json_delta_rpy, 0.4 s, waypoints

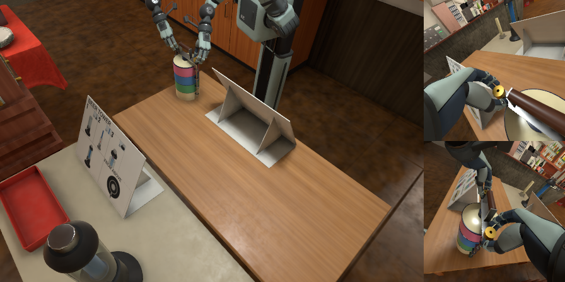R 519 -16 252, -35 12 -93, 30 96 1, 32, tips 12 17 104, 20 62 105, 5 62 105, -8 34 55. L 475 127 250, 39 -4 -92, -16 -99 -3, 32, tips 13 -17 105, 20 -62 105, 5 -61 105, -8 -34 55. Base. Camera 929 1106 979, -31 -55 -77, -89 46 2

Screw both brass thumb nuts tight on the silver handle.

{"right": {"position": {"x": -1.4, "y": 1.3, "z": 0.6}, "rotation": {"roll": 0.0, "pitch": 0.1, "yaw": 1.1}, "thumb": {"thumb_x": 0.1, "thumb_y": -0.1, "thumb_z": 0.0}, "index": {"index_x": 0.0, "index_y": -0.5, "index_z": 0.0}, "ring": {"ring_x": 0.0, "ring_y": 0.0, "ring_z": 0.1}}, "left": {"position": {"x": -1.4, "y": 0.9, "z": 0.8}, "rotation": {"roll": 0.1, "pitch": 0.0, "yaw": 1.7}, "grip": 0.40, "index": {"index_x": 0.5, "index_y": -0.4, "index_z": -0.2}, "middle": {"middle_x": 0.5, "middle_y": -0.7, "middle_z": -0.2}, "ring": {"ring_x": 0.0, "ring_y": 0.0, "ring_z": 0.1}}, "base": {"forward": -0.1, "left": -0.1, "turn_left": 0.0}}
